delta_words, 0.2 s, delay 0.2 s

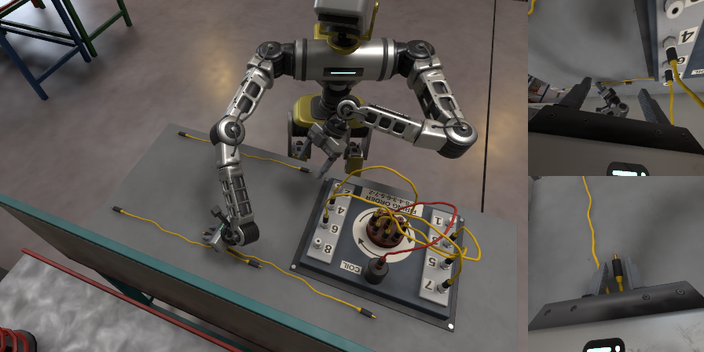R -235 1002 512, -66 67 35, 47 0 88, 30. L 98 831 650, -49 82 -31, 53 0 -85, 84. Base. Camera 1033, -4 80 59, 100 5 0

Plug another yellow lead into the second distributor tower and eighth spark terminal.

R down 13 tipaway 0 L right 0 B500500500
